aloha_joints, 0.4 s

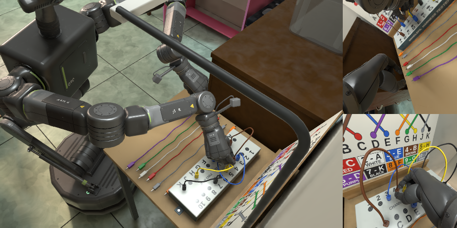R joints 106 3 -110 59 58 -79 144, 724 -50 88, 49 19 -85, 36 -93 0, 0, tips 14 36 124, 16 58 126, 7 45 63, -10 43 56, -22 42 51. L joints 116 42 -107 118 57 -72 62, 524 152 99, 8 25 -97, -96 29 0, 8, tips 15 -31 124, 16 -64 126, 6 -44 74, -10 -40 66, -22 -39 60. Torso joints 176. Base. Camera 714 -543 900, -24 57 -79, 92 39 0
[2.018, 0.728, -1.875, 2.061, 0.989, -1.259, 1.089, 0.08, 0.015, -0.031, 0.124, 0.016, -0.064, 0.126, 0.006, -0.044, 0.074, -0.010, -0.040, 0.066, -0.022, -0.039, 0.060, 1.851, 0.048, -1.924, 1.035, 1.005, -1.382, 2.519, 0.00, 0.014, 0.036, 0.124, 0.016, 0.058, 0.126, 0.007, 0.045, 0.063, -0.010, 0.043, 0.056, -0.022, 0.042, 0.051, 0.176, 0.000, 0.000, 0.000]

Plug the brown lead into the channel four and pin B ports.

[2.016, 0.725, -1.874, 2.060, 0.988, -1.260, 1.091, 0.08, 0.015, -0.031, 0.124, 0.015, -0.063, 0.126, 0.006, -0.044, 0.074, -0.010, -0.040, 0.066, -0.021, -0.039, 0.060, 1.846, 0.044, -1.925, 1.029, 1.001, -1.379, 2.520, 0.00, 0.016, 0.046, 0.121, 0.018, 0.048, 0.123, 0.007, 0.045, 0.063, -0.010, 0.043, 0.055, -0.021, 0.042, 0.051, 0.176, 0.000, 0.000, 0.000]
